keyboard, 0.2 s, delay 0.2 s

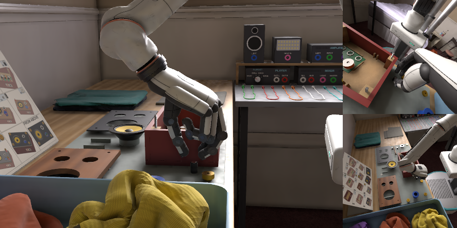R 43 281 864, 1 99 14, 100 0 -6, 19, tips 21 47 176, 34 87 178, 9 87 178, -14 57 93, -30 55 84. Base. Camera 347, 0 23 97, 100 2 0

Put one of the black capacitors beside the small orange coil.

> f7 little 1 1 0
